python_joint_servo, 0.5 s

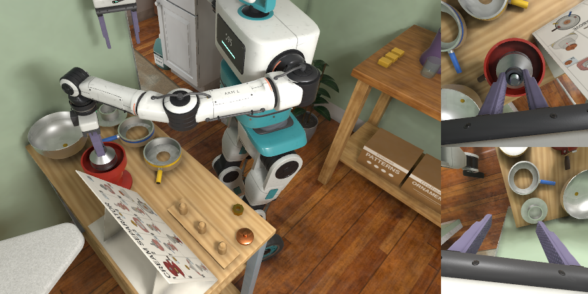R joints 137 56 -121 104 -64 93 133, 420 -300 370, 0 0 -100, 100 -2 0, 90. L joints 85 -3 -83 41 -99 91 43, 587 9 198, 0 0 -100, 2 100 0, 33. Torso joints 390. Base. Camera 512 805 1001, -27 -61 -74, -93 37 3
right.servo_j([2.384, 0.972, -2.115, 1.822, -1.119, 1.623, 2.326])
right.gripper.move(0.090)
left.servo_j([1.488, -0.057, -1.443, 0.722, -1.727, 1.594, 0.752])
left.gripper.move(0.033)
torso.move(0.390)
base.move(0.000, 0.000, 0.000)

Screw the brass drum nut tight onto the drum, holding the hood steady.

right.servo_j([2.357, 0.965, -2.107, 1.811, -1.109, 1.589, 2.324])
right.gripper.move(0.100)
left.servo_j([1.505, -0.042, -1.435, 0.751, -1.719, 1.614, 0.766])
left.gripper.move(0.061)
